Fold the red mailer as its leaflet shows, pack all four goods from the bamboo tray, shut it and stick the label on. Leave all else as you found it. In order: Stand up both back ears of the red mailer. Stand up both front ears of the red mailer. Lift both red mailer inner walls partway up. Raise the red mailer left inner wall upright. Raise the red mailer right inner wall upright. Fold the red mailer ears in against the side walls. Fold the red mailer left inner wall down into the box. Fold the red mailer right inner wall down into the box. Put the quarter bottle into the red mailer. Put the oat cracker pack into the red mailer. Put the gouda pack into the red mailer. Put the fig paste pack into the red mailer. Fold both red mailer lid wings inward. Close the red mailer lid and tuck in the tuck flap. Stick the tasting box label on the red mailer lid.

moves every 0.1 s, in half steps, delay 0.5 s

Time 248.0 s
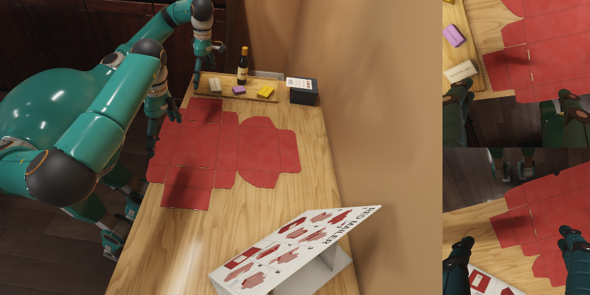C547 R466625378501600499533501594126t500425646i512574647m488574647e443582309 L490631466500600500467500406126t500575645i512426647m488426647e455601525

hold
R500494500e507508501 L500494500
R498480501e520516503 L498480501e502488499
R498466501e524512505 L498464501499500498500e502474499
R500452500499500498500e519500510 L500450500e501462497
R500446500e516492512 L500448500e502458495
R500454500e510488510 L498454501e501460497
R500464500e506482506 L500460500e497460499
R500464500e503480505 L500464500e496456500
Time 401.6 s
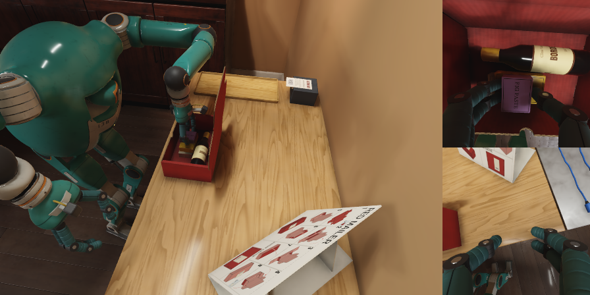C547 R441630311546589500466517408045t500469646i512531647m488531647e340584310 L477663415509600498485499401043t500531646i512471647m488471647e491606489

hold
L500500500500500500500m500501500
Lm500505500
L500494500
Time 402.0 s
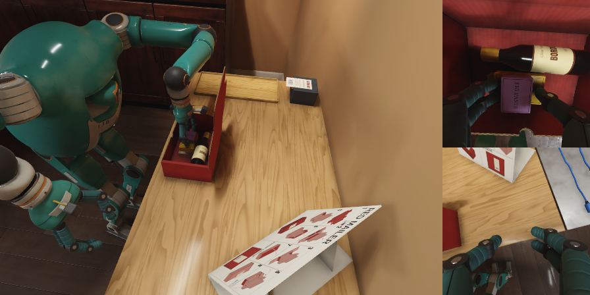C547 R441630311546589500466517408045t500469646i512531647m488531647e340584310 L477663415509600498485499401058t500539645i512463646m488464646e491606489

L500486500
L500460500
L500422500e499450498
L498420501
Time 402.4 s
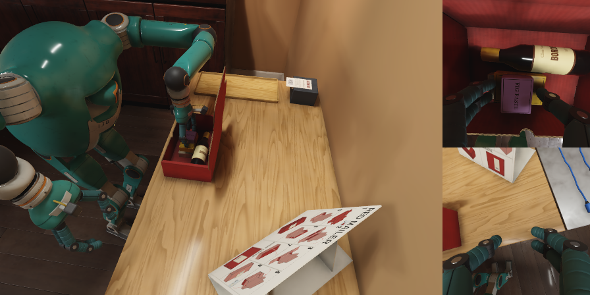C547 R441630311546589500466517408045t500469646i512531647m488531647e340584310 L477663415509600498485500401064t500540645i512461646m488456646e491606489

L499456498
L500492500
hold
hold
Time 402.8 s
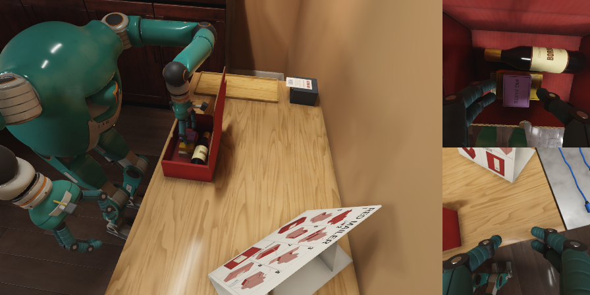C547 R441630311546589500466517408045t500469646i512531647m488531647e340584310 L477654415509600498485500401062t500540645i512461646m488460646e491600489

B497498502
B487493509
B474485518
B462478525
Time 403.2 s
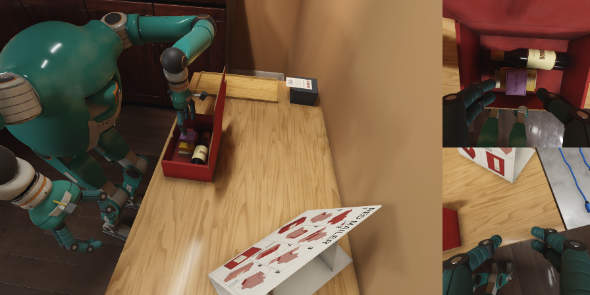C547 R441630311546589500466517408045t500469646i512531647m488531647e340584310 L477649415509600498485500401062t500540645i512461646m488460646e490597488

B453473530
B450471533
B452472533
B457475529
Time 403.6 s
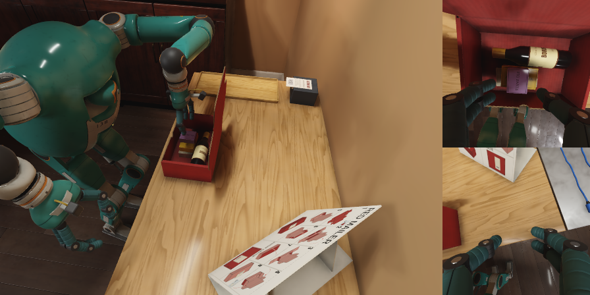C547 R440630312545589501468517407045t500469646i512531647m488531647e338584308 L473649417508600498487500401062t500540645i512461646m488460646e483597490

B466480523
B478487515
hold
hold
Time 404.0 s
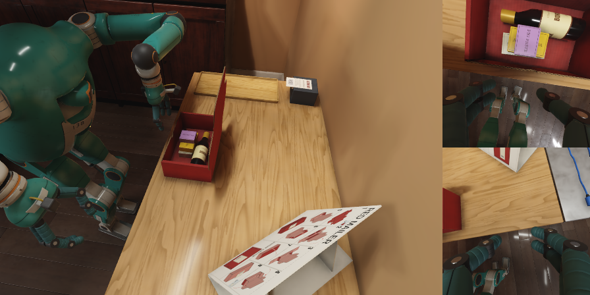C547 R429630314546589505476517404045t500469646i512531647m488531647e330584302 L453649421509600499495500400062t500540645i512461646m488460646e462597495

hold
hold
hold
hold
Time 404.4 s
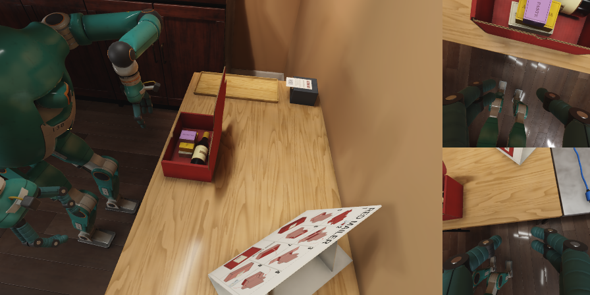C547 R421630314546589508482518403045t500469646i512531647m488531647e323584296 L439648422509600500502500400062t500540645i512461646m488460646e441597497

hold
R505500504500498500500t500499500 L505498504499502498500t500499500i500501500
R525496520499488498500t500496500i500503500m500503500 L524488519496514493500t500495500i500505500m500505500
R550494536497476495500 L545478537493526488500
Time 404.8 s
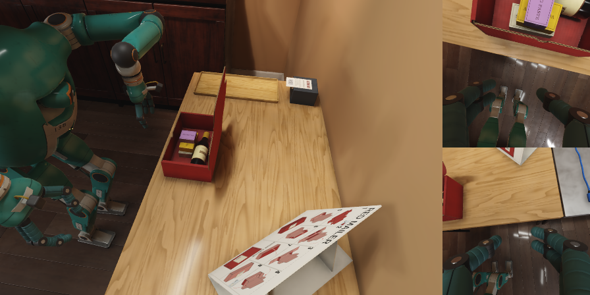C547 R423630314545589508482517403045t500469646i512531647m488531647e323584296 L441649423509600500501500400062t500540645i512461646m488460646e442597497

R563492547496470493500 L557472546492532486500m500505500
R564492549496468493500t500499500m500501500 L560472547492534486500t500497500m500502500
R563492547496468493500 L559470545491534484500t500494499i500505499m500505500
R561492548496470493500 L557472546491534484500t500499500i500501500m500501500
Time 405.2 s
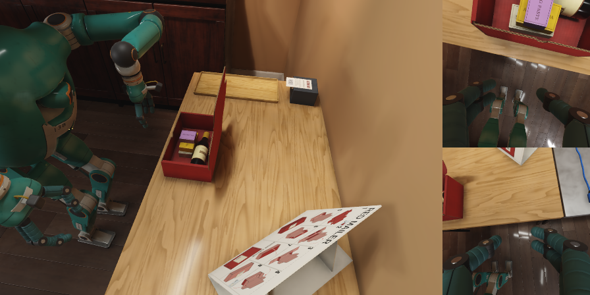C547 R423630315545589508483517403045t500468646i512531647m488531647e323584296 L441648423510599499499499400062t500540645i512461646m488460646e441597498

R564492549496470493500 L558472548491534484500t500501500
R563492547497470495500 L560472547491534484500
R563492547497470495500 L559472545491534484500
R563492547496470493500 L559470545491534484500
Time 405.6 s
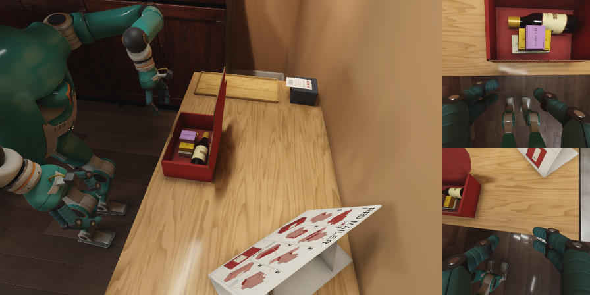C547 R436628325547587516506515401051t500465646i512533647m488533647e336581294 L454642432519598490476494403052t500535645i512466646m488465646e438595511

R563492547496470493500e567490518 L557472546491534484500
R563492547496470493500e570490523 L558472548491534484500
R563492547496470493500e569494526 L560472547491534484500
R560494547496470493500 L560472547492534486500
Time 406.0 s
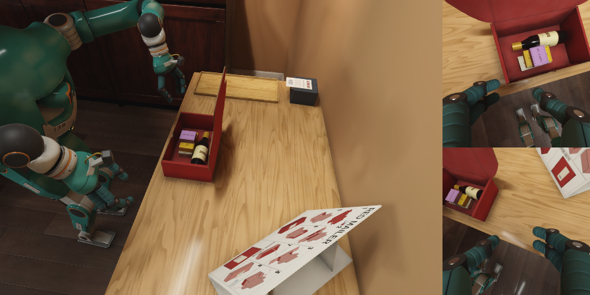C547 R450626335546586524528511405051t500465646i512533647m488533647e351579295 L467636442526594478452492413050t500534645i512467646m488466646e433595525

R563492547498470492500 L559472545491534484500
R559492545499472494500 L556474542491532484500
R536496528498482497500 L535484526494522490500
R512498509 L512494509
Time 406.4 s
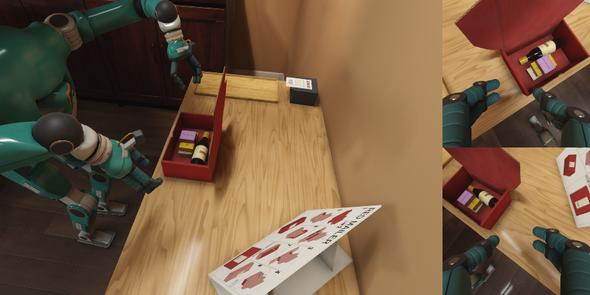C547 R463624346543584531550507414051t500465646i512533647m488533647e367577299 L479630452529589465431494428051t500534645i512467646m488466646e427595535

hold
hold
hold
hold
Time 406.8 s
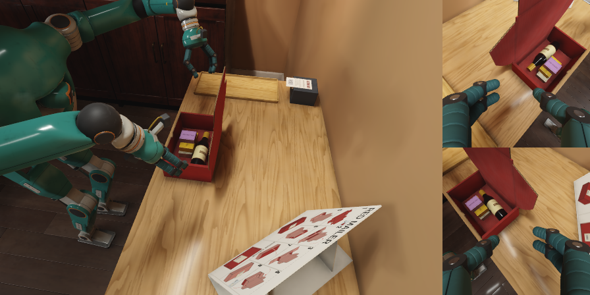C547 R476623356540583538567502426051t500465646i512533647m488533647e382578306 L491624461528583452416498446051t500534645i512467646m488466646e424596539

hold
L500500500
hold
hold
R535494501501486497500t500505500i500495500m500495500 L531494490500514500500t500496500i500505500m500505500
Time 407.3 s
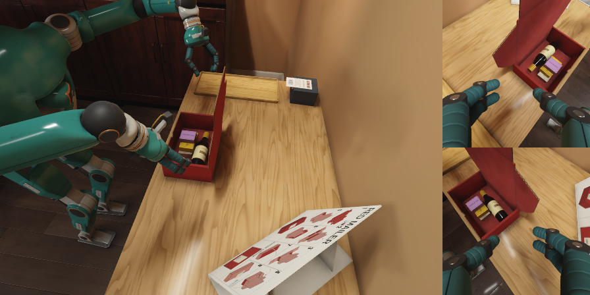C547 R476623356540583538568502426051t500465646i512533647m488533647e384578307 L492624461528583452415498448051t500534645i512467646m488466646e424596539

R569488505501474497500 L562488479499528498500
R585492510502468499500t500505500i500495500m500495500 L577490473499532498500t500496500i500505500
R579498515501470497500t500505500i500495500m500495500 L571494472498530497500t500496500i500505500m500505500
R555512524501480497500t500505500i500495500m500495500 L545508466498524497500t500495500i500505500m500505500
R530524534501490497500t500506500i500495500m500495500 L521524459501514497500i500505500
R513534536t500506500i500495500m500495500e515508515 L504534459t500496500i500505500m500504500
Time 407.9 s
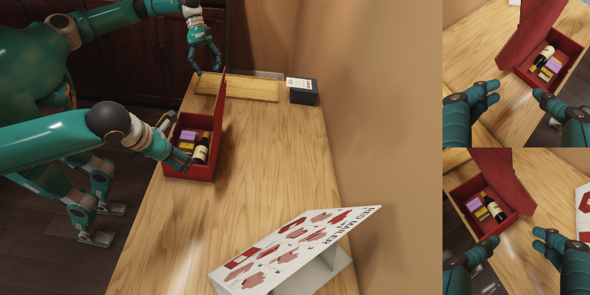C547 R481621356538583541572501431047t500467646i512531647m488532647e386578308 L496623460525583450411498454047t500533645i512469647m488468646e425597537

R506532536t500505500i500495500m500495500 L497534463t500496500i500505500m500504500
R501518522t500506500i500495500m500495500 L496524480t500496500i500505500m500504500
R499508507t500505500i500495500m500495500 L498508492t500496500i500505500m500504500
Rt500505500i500495500m500494500 Lt500496500i500505500m500504500
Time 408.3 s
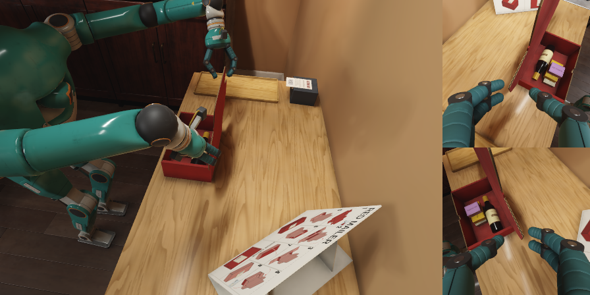C547 R495622361530582548584501445035t500473646i512526647m488526647e403583322 L508624453515582445404499473036t500527645i512475646m488474646e435598520

Rt500505500i500495500m500494500 Lt500496500i500505500m500504500
Rt500505500i500495500m500499500 Lt500496500i500505500m500504500
Rt500505500i500494500 Lt500496500i500505500m500504500
Rt500505500i500494500 Lt500496500i500505500m500504500
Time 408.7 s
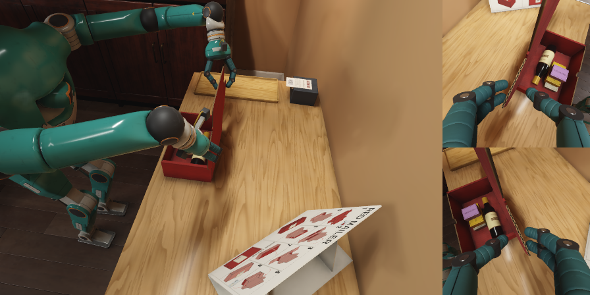C547 R496628367531582548584500446023t500480646i512520647m488521647e405585324 L508630446515582445404500474027t500523645i512480646m488478646e437601516

Rt500505500i500494500 Lt500496500i500505500m500505500
Rt500505500i500494500 Lt500496500i500505500m500499500
Rt500505500i500494500 Lt500496500i500505500m500499500
Rt500505498i500496498m500494498 Lt500496500i500505500
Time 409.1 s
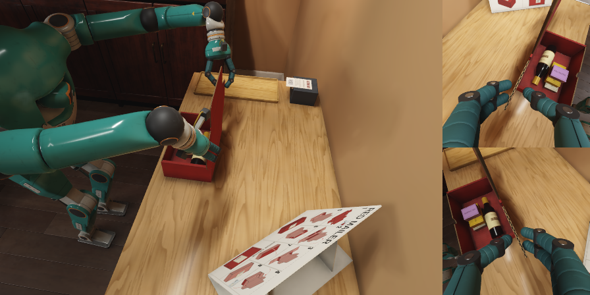C547 R496628367531582548584500446012t500486646i512514647m488517647e405585324 L508629446515582445404500473017t500518645i512486647m488482646e437601516

Rt500512494i500491495m500488496 Lt500496500
Rt500518489i500485492m500483494 Lt500496501i500501500
Rt500519489i500485492m500484494 Lt500496501
Rt500519489i500484492m500484494 Lt500499500i500502499m500501500
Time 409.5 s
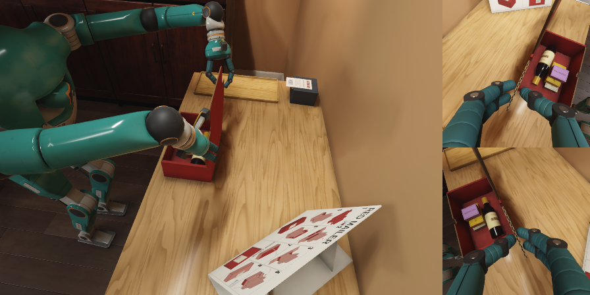C547 R496628367531582548584500446004t500492646i512508647m488518647e405585324 L508629446515582445404500473008t500513645i512491647m488484647e437601516

Rm500485494 Lt500493496i500509496m500507498
Lt500486492i500515493m500513495
Lt500481489i500518491m500516494
Lm500514494
